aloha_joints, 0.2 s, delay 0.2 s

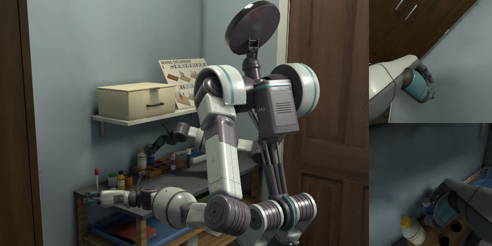R joints 57 14 -53 93 1 -62 105, 815 131 114, 36 62 -70, 87 -49 1, 34, tips 21 29 153, 30 83 154, 6 83 155. L joints -27 15 22 126 -62 -52 172, 332 614 98, 91 38 -18, 37 -93 -9, 22, tips 21 -37 154, 30 -80 155, 6 -79 155. Torso joints 511. Base. Camera -1296 1068 718, 86 -47 -19, -48 -88 0
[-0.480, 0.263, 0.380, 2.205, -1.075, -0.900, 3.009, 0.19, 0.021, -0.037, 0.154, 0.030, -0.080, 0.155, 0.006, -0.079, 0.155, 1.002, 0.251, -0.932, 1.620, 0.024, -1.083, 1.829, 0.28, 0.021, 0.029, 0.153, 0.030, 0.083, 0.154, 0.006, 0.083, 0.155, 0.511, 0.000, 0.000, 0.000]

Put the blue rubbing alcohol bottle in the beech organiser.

[-0.480, 0.263, 0.380, 2.205, -1.075, -0.900, 3.009, 0.19, 0.022, -0.037, 0.154, 0.030, -0.079, 0.155, 0.006, -0.078, 0.155, 0.999, 0.250, -0.932, 1.616, 0.020, -1.078, 1.830, 0.16, 0.022, 0.043, 0.151, 0.030, 0.075, 0.152, 0.006, 0.079, 0.153, 0.511, 0.000, 0.000, 0.000]
